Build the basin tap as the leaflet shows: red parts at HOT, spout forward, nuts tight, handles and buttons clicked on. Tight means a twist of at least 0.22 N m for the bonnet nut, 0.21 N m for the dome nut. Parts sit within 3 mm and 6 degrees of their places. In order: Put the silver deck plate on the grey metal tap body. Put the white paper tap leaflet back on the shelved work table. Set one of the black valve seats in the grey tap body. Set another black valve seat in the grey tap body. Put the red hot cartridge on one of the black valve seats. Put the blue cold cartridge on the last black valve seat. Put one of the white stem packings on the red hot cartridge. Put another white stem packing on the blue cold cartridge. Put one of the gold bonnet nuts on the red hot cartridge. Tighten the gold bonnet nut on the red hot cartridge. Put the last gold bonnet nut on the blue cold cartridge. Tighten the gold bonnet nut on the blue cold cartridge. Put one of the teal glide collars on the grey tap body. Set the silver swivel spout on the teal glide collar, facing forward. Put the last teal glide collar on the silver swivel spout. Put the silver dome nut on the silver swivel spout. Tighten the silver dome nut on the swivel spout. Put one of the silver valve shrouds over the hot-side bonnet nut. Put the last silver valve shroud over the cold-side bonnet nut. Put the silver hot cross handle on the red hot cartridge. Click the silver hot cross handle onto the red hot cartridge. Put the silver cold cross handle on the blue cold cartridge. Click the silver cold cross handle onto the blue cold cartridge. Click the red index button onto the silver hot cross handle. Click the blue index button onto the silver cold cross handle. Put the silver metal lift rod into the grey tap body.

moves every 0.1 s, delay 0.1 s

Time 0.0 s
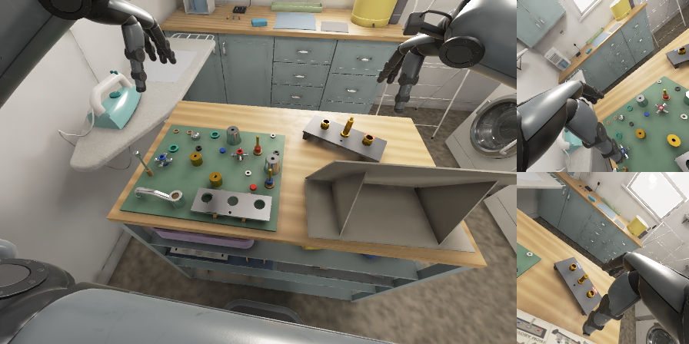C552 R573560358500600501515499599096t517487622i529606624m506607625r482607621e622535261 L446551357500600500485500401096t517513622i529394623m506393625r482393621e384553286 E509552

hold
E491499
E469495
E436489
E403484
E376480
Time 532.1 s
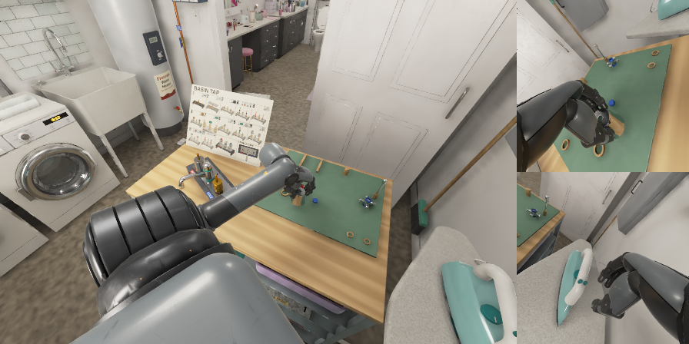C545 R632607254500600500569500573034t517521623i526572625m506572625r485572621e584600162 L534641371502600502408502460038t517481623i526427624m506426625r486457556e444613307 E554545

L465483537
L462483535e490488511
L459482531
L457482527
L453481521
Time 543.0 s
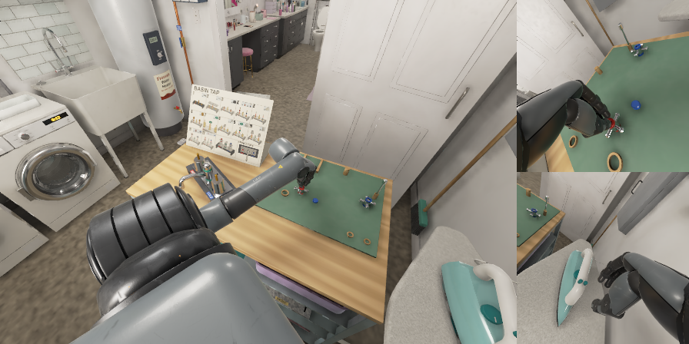C545 R632607254500600500569500573034t517521623i526572625m506572625r485572621e584600162 L541646385501600502418502442000t517462624i524447625m506444625r487460567e456614314 E554545

Lt500516500i501487499m500485500
Lt500511500i501488500
hold
hold
hold
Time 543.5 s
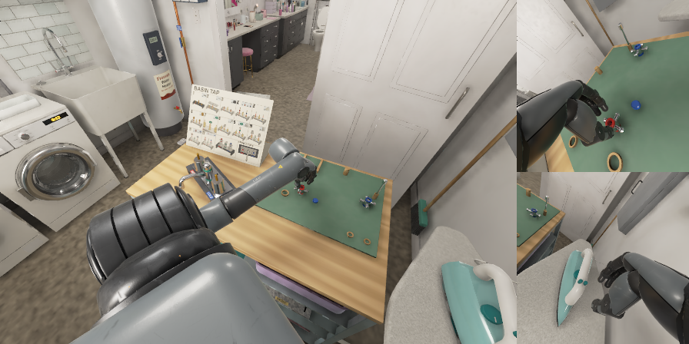C545 R632607254500600500569500573034t517521623i526572625m506572625r485572621e584600162 L541646385501600502418502442032t517477624i526429625m506428625r487460567e456614314 E554545

hold
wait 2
L500501500500503500500t500498500i500501500m500501500
L499503500500507500500t500494499i500503499m500503499r500500499
L499508501500508500500t500498500i500502500m500502500r500501500
L499513501500506500500r500500501
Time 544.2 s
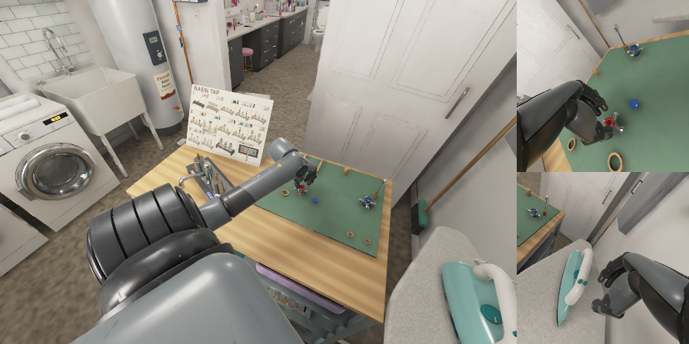C545 R632607254500600500569500573034t517521623i526572625m506572625r485572621e584600162 L541647385501600502415502448028t517475623i526430624m506430624r487460566e455613315 E554545

L500512500r500500501
L500509499500501500500
hold
L500501500
hold
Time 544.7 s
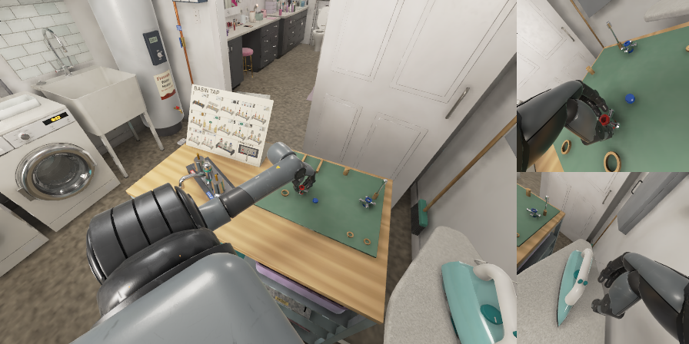C545 R632607254500600500569500573034t517521623i526572625m506572625r485572621e584600162 L541652385501600502412502452028t517476624i526431625m506430625r487460567e455613315 E554545

hold
L500500500t500495500i499506500m500505500
hold
Lt500495500i499506500m500505500
Lt500496500i499506500m500505500
Lt500496500i499506500m500505500
Lt500498500i499507500m500505500
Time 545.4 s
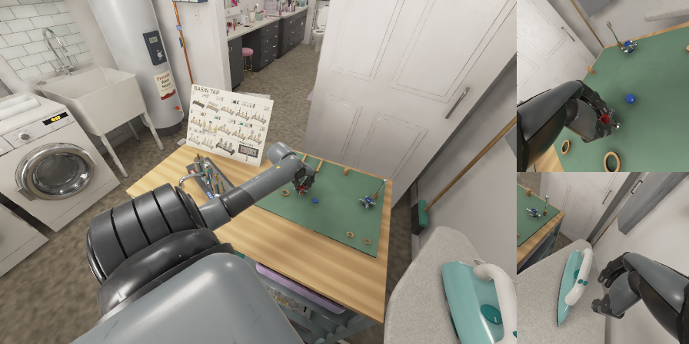C545 R632607254500600500569500573034t517521623i526572625m506572625r485572621e584600162 L541652385501600502413502452018t517471624i525437625m506435625r487460567e455613315 E554545

Li500503499m500501499r500500499
Lt501493498i500503498m500502498r500500498
Lt501488497i500504498m500503498r500500497
Lt501488496r500500497
L500499500t501489497i499506498m500505499r500500497
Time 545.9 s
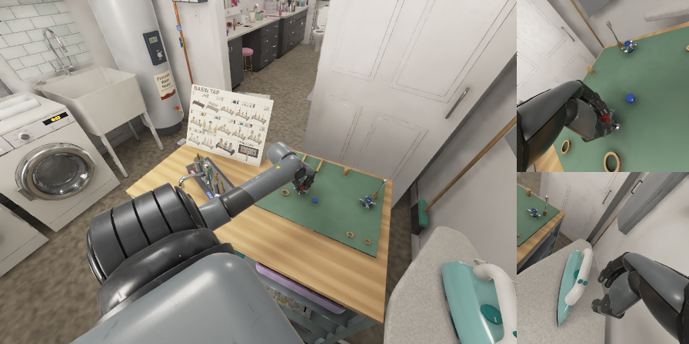C545 R632607254500600500569500573034t517521623i526572625m506572625r485572621e584600162 L541652385501600502413502452014t517469624i525440625m506438624r487460565e455613315 E554545

L500496500r500500497
L500492500i499507498m500506498r500500497
L500487500r500500497
L500486500
L500490500r500499497
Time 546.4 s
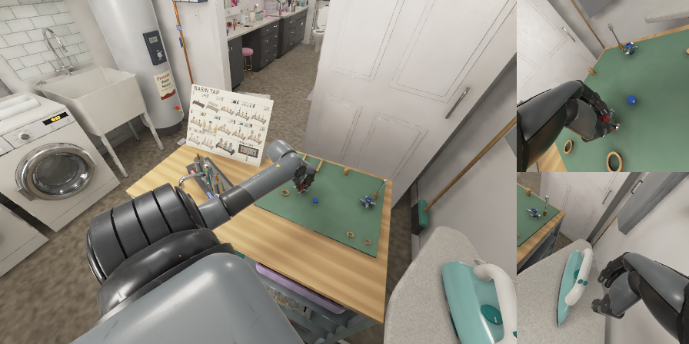C545 R632607254500600500569500573034t517521623i526572625m506572625r485572621e584600162 L541650385501600502413502451013t517469623i525440625m506438625r487460561e454612315 E554545

L500494500
hold
Lr500499498
hold
hold
L494498501500501500500
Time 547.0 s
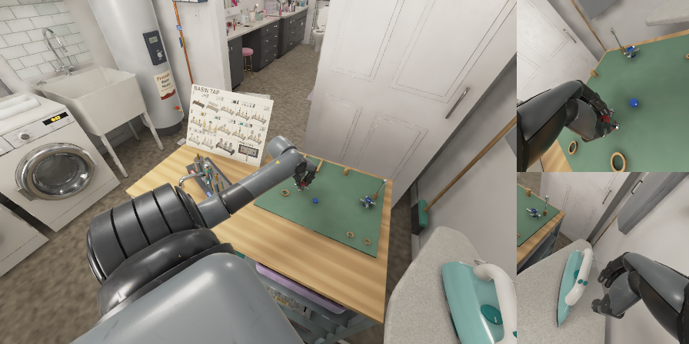C545 R632607254500600500569500573034t517521623i526572625m506572625r485572621e584600162 L541646385501600502413502452013t517469623i525440625m506438625r487458557e454612316 E554545

L487496503500502500500
L476493506500503500500
L464490509499505500500
L453487512500506500500
L447485514500507499500
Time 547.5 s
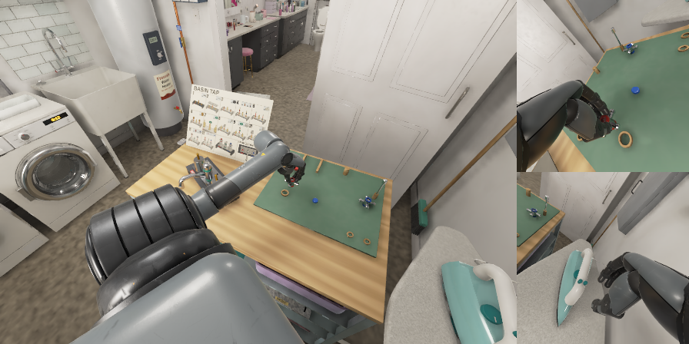C545 R632607254500600500569500573034t517521623i526572625m506572625r485572621e584600162 L528643388501600502410502457013t517469623i525440625m506438625r487458557e447609316 E554545

L445485514500507499500
L444484514500508500500
L444484514500508500500
L444484514500508500500
L444485514500507500500
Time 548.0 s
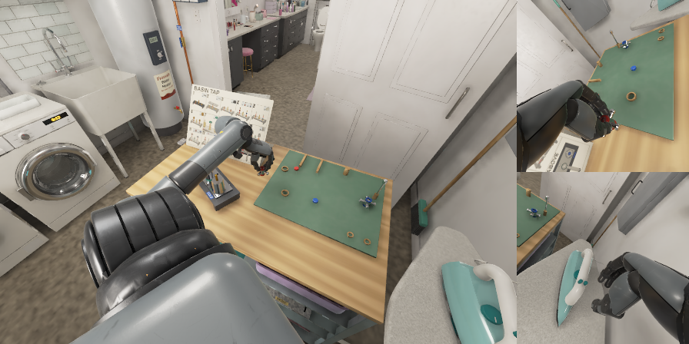C545 R632607254500600500569500573034t517521623i526572625m506572625r485572621e584600162 L499634396502600503405502470013t517469623i525440625m506438625r487458557e431601315 E554545

L444484514500507500500
L444484514500508501500
L444485514500508501500
L444485514500507500500
L445485514500507500500
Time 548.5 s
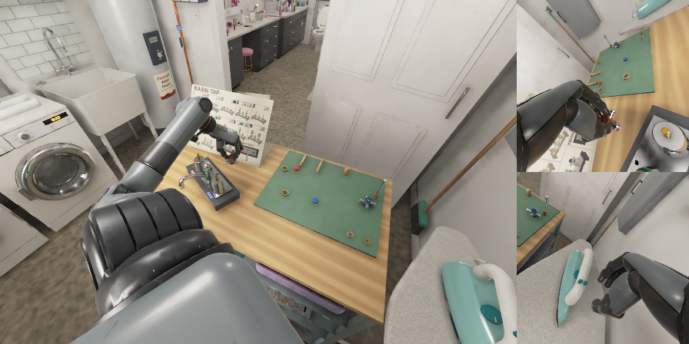C545 R632607254500600500569500573034t517521623i526572625m506572625r485572621e584600162 L468626403501600503401502484013t517469623i525440625m506438625r487458556e424592317 E554545

L444484514500507500500
L446485513500507501500
L453488512500507501500
L461491510500506501500
L476500506
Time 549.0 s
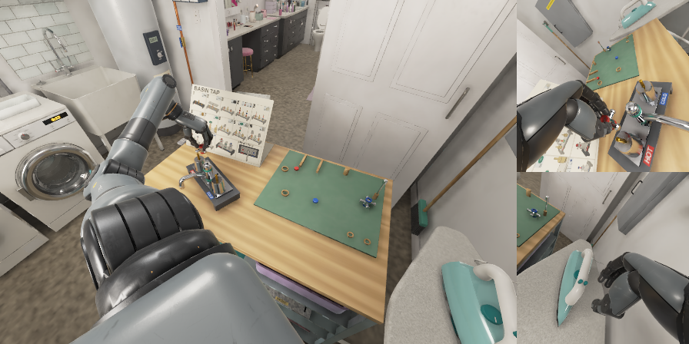C545 R632607254500600500569500573034t517521623i526572625m506572625r485572621e585600162 L440619410502600503400502498013t517469623i525440625m506438625r487458556e422581324 E554545

L491508502
L498508500500500501500
hold
hold
hold
L500502500500499500500
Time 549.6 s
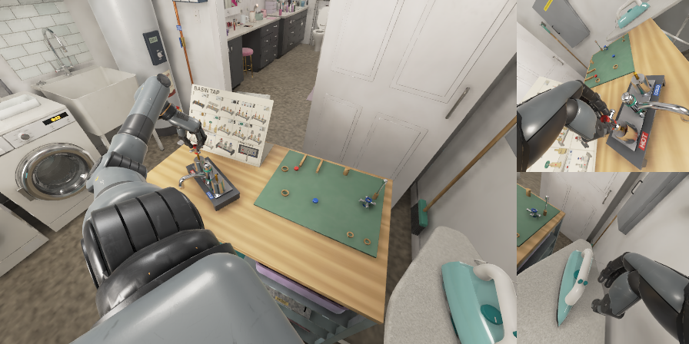C545 R632607254500600500569500573034t517521623i526572625m506572625r485572621e584600162 L435621411501600503400501499013t517469623i525440625m506438625r487458556e424578327 E554545

L500505500
L500507499
L500508500
L500510500
L501511500
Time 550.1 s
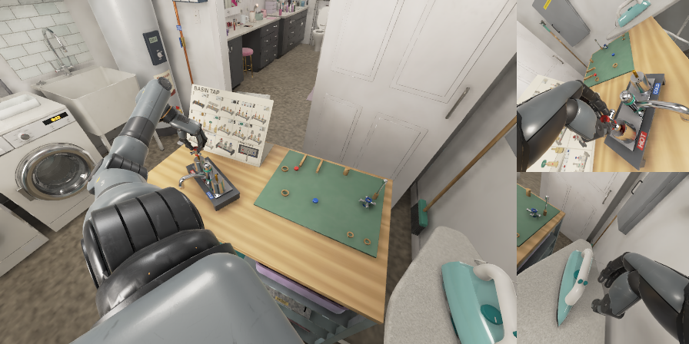C545 R632607254500600500569500573034t517521623i526572625m506572625r485572621e584600162 L435624411501600503400501498013t517469623i525440625m506438625r487458556e424580327 E554545

L501509500
L500506500
L500503500
hold
hold
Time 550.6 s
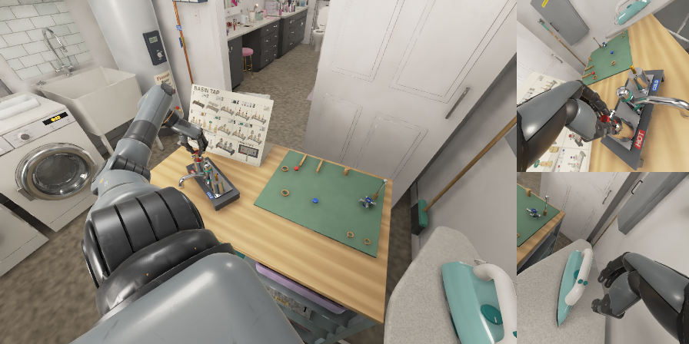C545 R632607254500600500569500573034t517521623i526572625m506572625r485572621e584600162 L435628411501600503400501498013t517469623i525440625m506438625r487458556e425581327 E554545

L500500500t501492498i500504499m500504498r500499500
Lt500497499i500501499m500502499
Lt500501500i500499500m500499500r500501500
Lt500501500i500499500r500501500
Lt500502500i500498500m500498500
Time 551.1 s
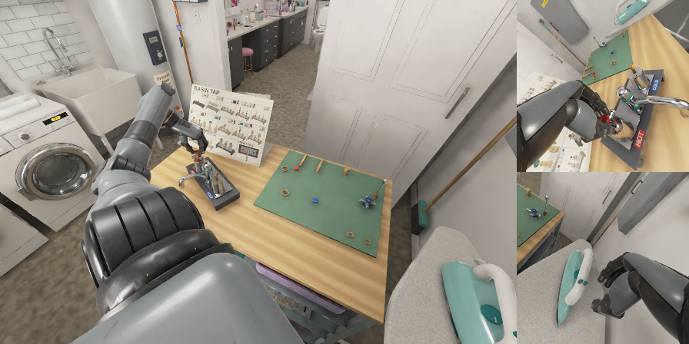C545 R632607254500600500569500573034t517521623i526572625m506572625r485572621e584600162 L435628411501600503400501498015t516470623i525439625m506438625r486457556e425581327 E554545

Lt500502500i500498500m500497500
Lt500504500i500496500m500496500
Lt500503500r500500501
Lt500501500i500496500r500501505
Lr500500506
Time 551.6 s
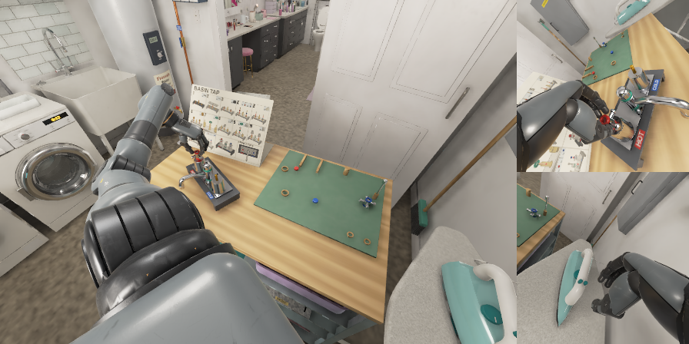C545 R632607254500600500569500573034t517521623i526572625m506572625r485572621e584600162 L435628411501600503400501498023t516474624i525435625m506433625r487458557e425581327 E554545

Lr500500506
Lr500501505
L500499499r500501504
L500496499500500501500r500501503
L500493500499500502500
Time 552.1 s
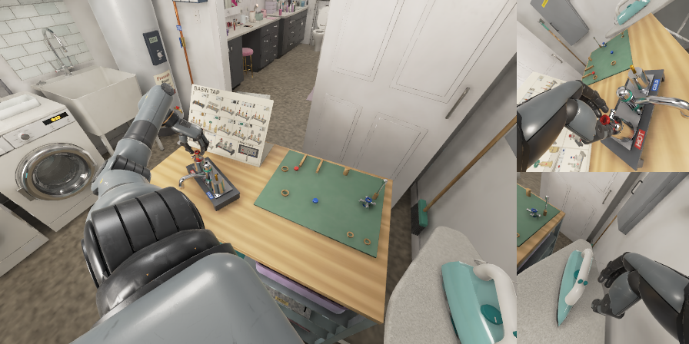C545 R632607254500600500569500573034t517521623i526572625m506572625r485572621e584600162 L435628411501600503400501498024t516474624i525433625m506433625r487460565e425581327 E554545

L500492500499500502500
L500492500499500502500
L500494500
hold
L500500500
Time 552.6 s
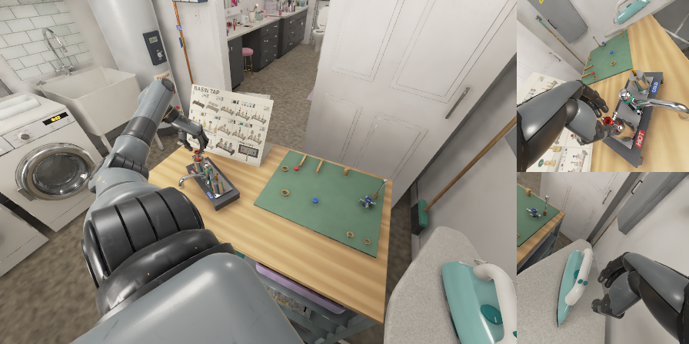C545 R632607254500600500569500573034t517521623i526572625m506572625r485572621e584600162 L435624411498600501400498498024t516474624i525433625m506433625r487460566e424579327 E554545

hold
Lt500497500i500504500m500504500
L500500500t500495500i499506500m500506500
Li499507500
L499501500t500495500i499507500m500506500
Lt500496500i499507500m500506500
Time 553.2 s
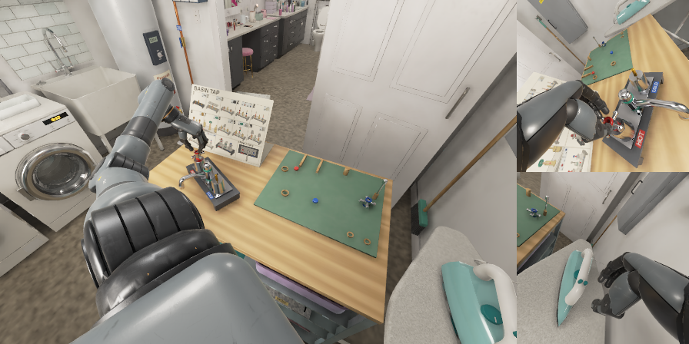C545 R632607254500600500569500573034t517521623i526572625m506572625r485572621e584600162 L435624411498600501400498498015t516470624i525438625m506438625r487460566e424579328 E554545

L500501500t500496500i499507499m500506499
L500501500t500496500i499507499m500506499
Lt500495500m500506500
L499501500499500501500t500495500
L499503500t500495500
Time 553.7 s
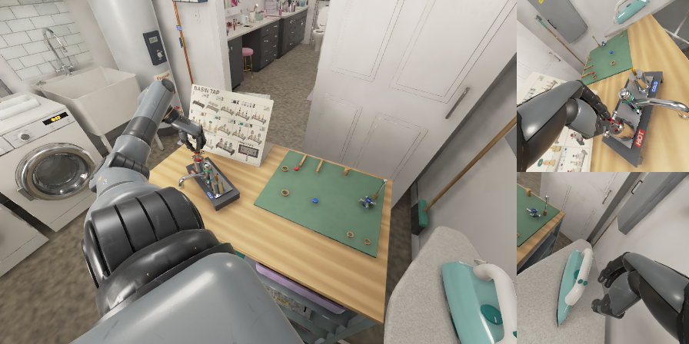C545 R632607254500600500569500573034t517521623i526572625m506572625r485572621e584600162 L435625411498600501400498498000t516464624i524448625m506446624r487460566e424579328 E554545

L500505500
L500506500t501492497i500504499m500504498r500500499
L500508500t502489496i500505498m500505498r500500497
L499511500t501496498i500501499m500501499
L498513500t501493498i500503499m500503499r500500497
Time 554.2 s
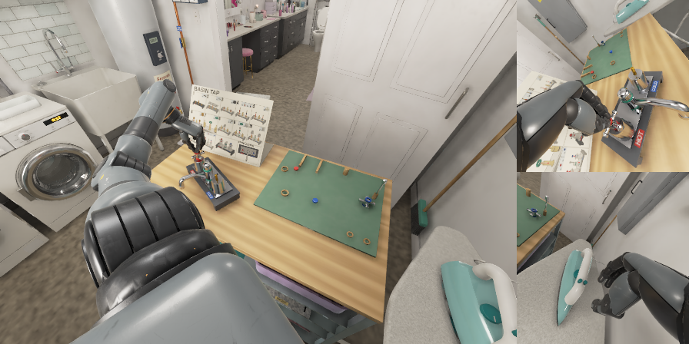C545 R632607255500600500569500573034t517521623i526572625m506572625r485572621e584600163 L435626412497600501400497498000t516460623i524450624m506451624r487460565e425579329 E554545

L498515500r500499498
L498516501t501491498i500503500
Lt502490497i500503499m500502499
Lt502488496i500503499m500502499
Lt502487496m500503499
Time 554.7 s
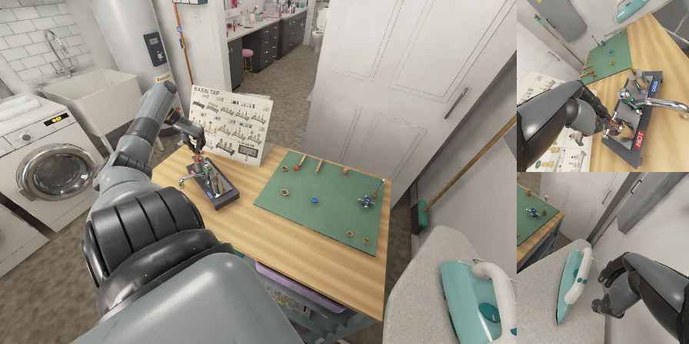C544 R631607255500600500569500573034t517521623i526572625m506572625r485572621e584600164 L435626413497600502400497499000t516462624i524453624m506453623r487459562e425580330 E554545

Lt502486495i500503499m500503498
Lt502485495i500504499r500500499
L497512501t503484494m500504497
L497508501t503483494i500505498
L497501501t503482494m500505498r500500499
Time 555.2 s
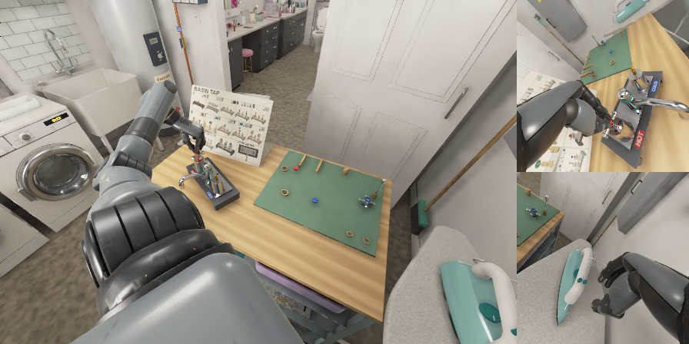C545 R631607255500600500569500573034t517521623i526572625m506572625r485572621e584600163 L435626412497600501400497498000t516461624i523453624m506453623r487459561e425579330 E554545

L497494501t503482493i500506497m500505497
L499490500t503485494i500505497m500503498
L500489499t503486495
L500493499t503481492i499508496m500505496
Lt503480492i499510496m500507496r500499499
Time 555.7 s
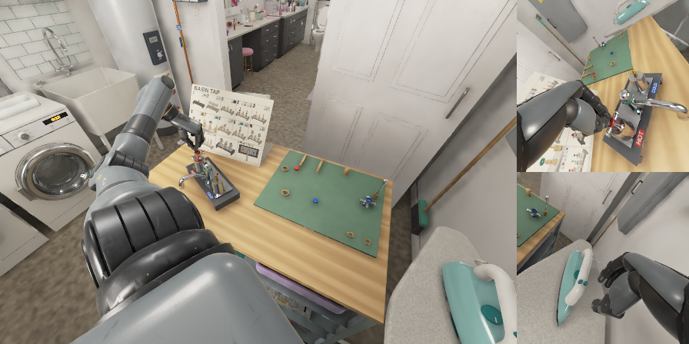C545 R632606254500600500569500573034t517521623i526572625m506572625r485572621e585600162 L435622411497600501400497498000t516459623i524450624m506452623r487459561e425579328 E554545

Lt503479491
Lt504478491m500508496r500499499
Lt503481492i499510496m500507496r500499497
L500500499t502490496i500505498m500503499
L501497499t502493496i500503498m500500499r500500499
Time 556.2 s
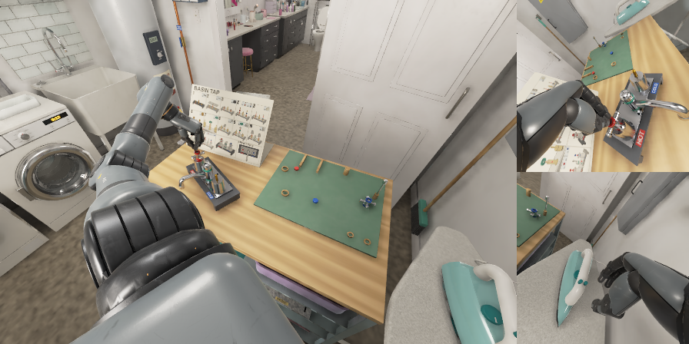C545 R632607254500600500569500573034t517521623i526572625m506572625r485572621e584600162 L435622411497600500400497498000t516458623i524449625m506452623r487457558e425578328 E554545

L502491499t501504499i501492500m500490501r500502504
L511490497500499500500t500517500i501484501m500480501r500501505
L527496493500497500500t500521501i502481501r500501505
L541502490500496500500i502484500m500484501r500500506
L551505488500496499500i501491500r500501505
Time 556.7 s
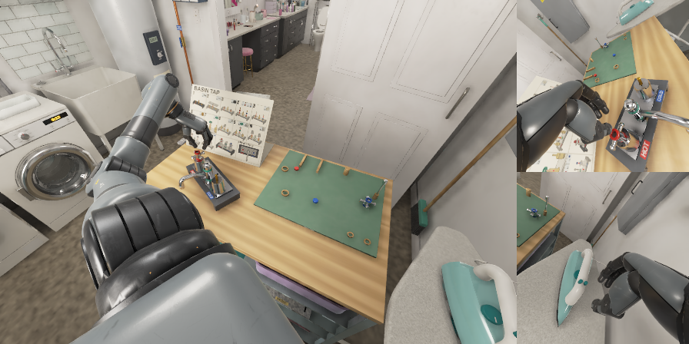C545 R632607254500600500569500573034t517521623i526572625m506572625r485572621e585600162 L443620409497600501400497495024t516474623i525433625m506433624r487459563e423580326 E554545

L556506486500495499500t500502500m500496500
L557507486500495499500i500499500e502516489
L556507486500495499500
L556507486500495499500i500501500m500501500
L557507486500495499500i500501500
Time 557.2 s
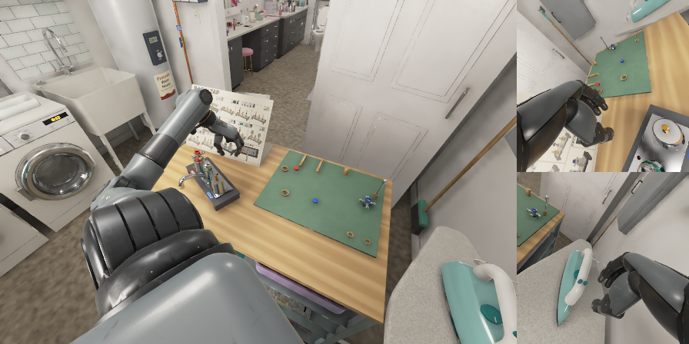C545 R632607254500600500569500573034t517521623i526572625m506572625r485572621e584600162 L470623403498600501401498488034t516479623i526428625m506428625r487460567e424590320 E554545

L557507486500495499500
L557507486500495500500
L557507487500495500500
L557507487500495499500
L556507486501495499500
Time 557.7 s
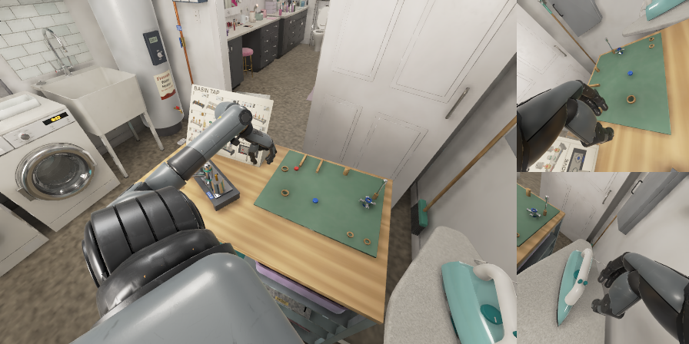C545 R632607254500600500569500573034t517521623i526572625m506572625r485572621e584600162 L504627395498600500403499477033t516479623i526428625m506429625r487460567e431596321 E554545

L556506486501495499500
L557506486500496499500
L557507486500496500500
L557507486501495500500
L556507485501495499500
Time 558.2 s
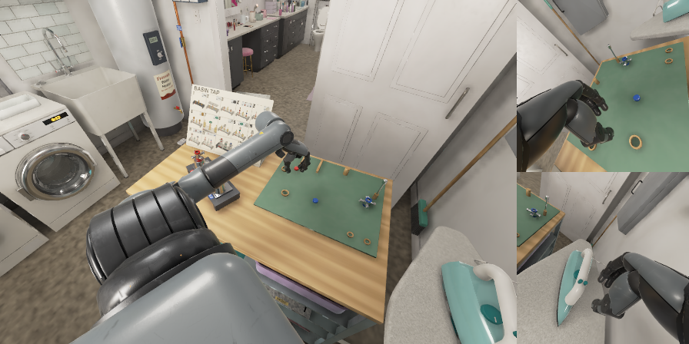C545 R632607254500600500569500573034t517521623i526572625m506572625r485572621e584600162 L535631388499600500405499469033t516479623i526428625m506429625r487460567e445600326 E554545

L556507485501495499500
L557507486501495499500
L557507486501495499500
L557507486500495500500
L556507486500495500500
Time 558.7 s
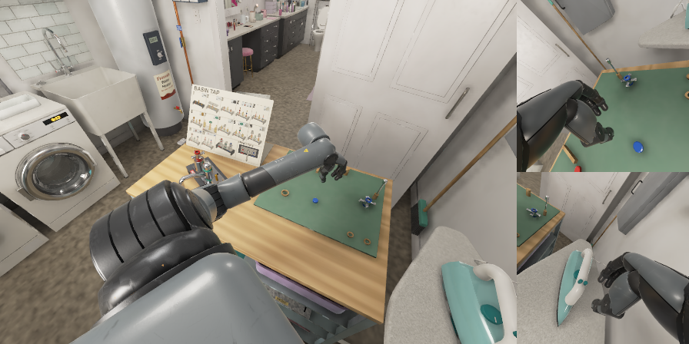C545 R632607254501600500569500573034t517521623i526572625m506572625r485572621e584600162 L566635380501600501408501460033t516479623i526428625m506429625r487460567e466605329 E554545

L556507485501495499500
L556507485501495499500
L552507487501495499500
L547508488501496499500
L533510492501497500500
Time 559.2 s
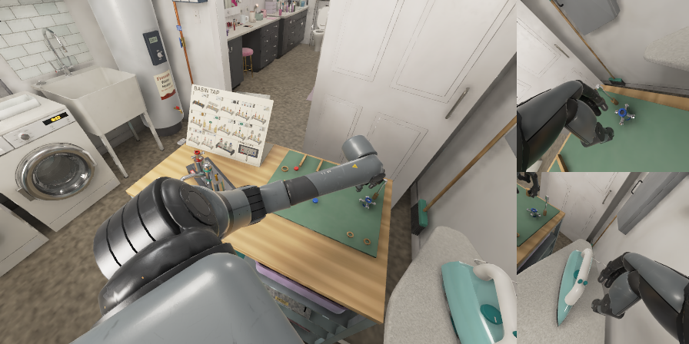C545 R632607254500600500569500573034t517521623i526572625m506572625r485572621e584600162 L596639373502600501412502452033t516479623i526428625m506429625r487460567e491603327 E554545

L515512496
L503511499
L500508499
hold
Lm500497501
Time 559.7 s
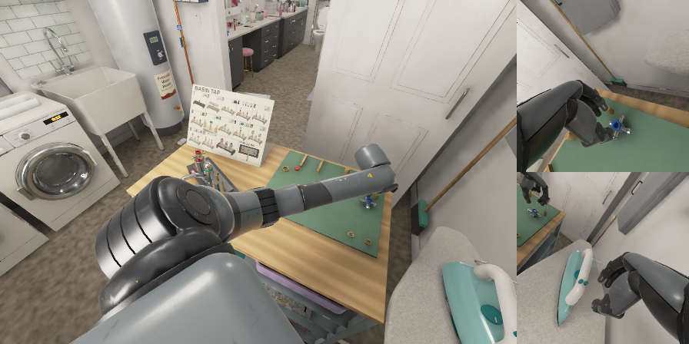C545 R632606254501600500569500573034t517521623i526572625m506572625r485572621e585600162 L603642371502600502414503450033t516479623i526428625m506430624r487460567e500602325 E554545

hold
Lm500496500
R501500500
L501505500499501501500i500501500m500501500
L501511499t501494499i500504499m500504499r500500499
